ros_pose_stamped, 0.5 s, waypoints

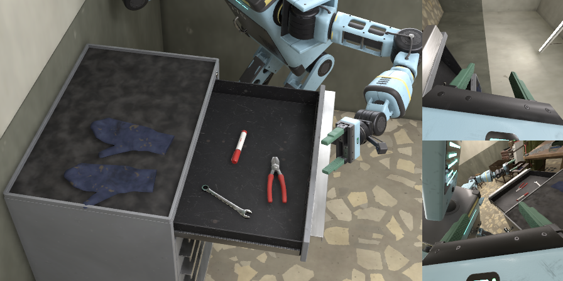R 409 -93 394, -36 89 -29, 93 32 -18, 110. L 385 722 213, 97 22 12, -6 -28 96, 78. Camera 1242 1471 1382, -39 -59 -71, -83 56 -1
right_pose: {position: {x: 0.4091, y: -0.0929, z: 0.3941}, orientation: {x: -0.508, y: -0.622, z: -0.283, w: 0.524}}
right_gripper: {position: 0.1100}
left_pose: {position: {x: 0.3852, y: 0.7221, z: 0.2131}, orientation: {x: 0.479, y: 0.459, z: 0.641, w: 0.386}}
left_gripper: {position: 0.0776}

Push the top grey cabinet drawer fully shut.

right_pose: {position: {x: 0.4093, y: -0.0930, z: 0.3937}, orientation: {x: -0.509, y: -0.622, z: -0.283, w: 0.524}}
left_pose: {position: {x: 0.2644, y: 0.7126, z: 0.1402}, orientation: {x: 0.512, y: 0.451, z: 0.524, w: 0.510}}
